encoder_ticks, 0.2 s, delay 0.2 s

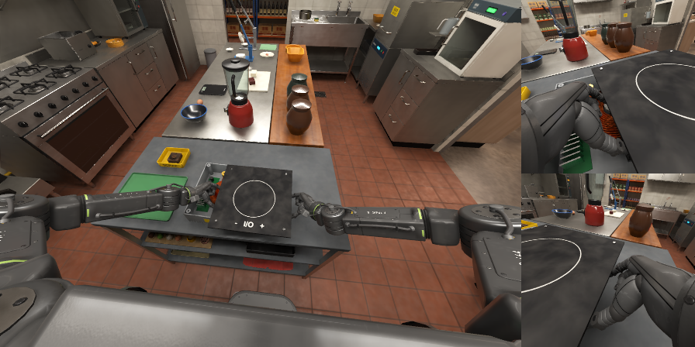R joints 65 45 -115 106 -12 -33 140, 469 -82 99, 4 57 -82, 100 -2 4, 54, tips 15 -8 103, 14 81 106, 5 36 62, -8 34 56, -17 33 50. L joints 56 63 -101 97 3 -6 113, 481 221 97, 0 -56 -83, -100 3 -2, 53, tips 14 7 103, 13 -80 106, 5 -36 62, -8 -34 56, -18 -33 50. Torso joints 919. Base. Head 6 52. Camera 131 8 723, 62 6 -78, 10 -99 0
2786,2564,741,3252,1914,1674,3635,54,15,-8,103,14,81,106,5,36,62,-8,34,56,-17,33,50,2680,2766,904,3157,2083,1983,3336,53,14,7,103,13,-80,106,5,-36,62,-8,-34,56,-18,-33,50,919,0,0,2048,2113,2634

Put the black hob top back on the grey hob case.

2802,2405,748,3173,2006,1617,3612,52,18,-8,103,21,79,106,6,36,62,-8,34,55,-17,33,50,2764,2773,819,3011,2104,2165,3332,51,16,7,103,22,-77,107,5,-36,63,-8,-34,55,-18,-32,51,920,0,0,2048,2113,2634
